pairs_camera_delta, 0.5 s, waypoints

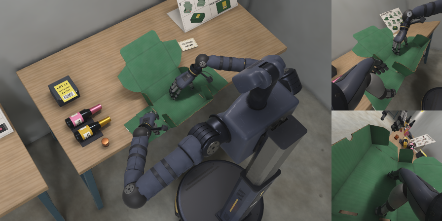R 92 -94 2055, -6 52 85, -85 42 -32, 96, tips 15 -11 122, 21 104 125, 4 106 125, -12 107 121, -28 103 103. L -41 72 1843, 31 34 89, 11 92 -38, 60, tips 15 -9 125, 21 -84 125, 4 -84 125, -13 -85 121, -27 -87 109. Base. Camera 2502, 4 -52 -86

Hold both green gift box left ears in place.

R: position x=+2 y=+5 z=+8 rotation rx=+0.3 ry=+0.9 rz=-0.7 thumb thumb_x=+1 thumb_y=+3 thumb_z=+1 index index_x=+0 index_y=+2 index_z=+0 middle middle_x=-1 middle_y=-1 middle_z=+2 ring ring_x=+0 ring_y=-1 ring_z=+0 little little_x=+0 little_y=+1 little_z=-1 | L: position x=-4 y=-31 z=+4 rotation rx=+3.9 ry=+13.1 rz=-15.9 grip=-1 thumb thumb_x=+0 thumb_y=+0 thumb_z=+0 index index_x=+0 index_y=-1 index_z=+0 middle middle_x=+0 middle_y=+1 middle_z=+0 ring ring_x=+0 ring_y=+0 ring_z=+0 little little_x=+0 little_y=+1 little_z=+0 | base forward=+0 left=+0 turn_left=+0.0
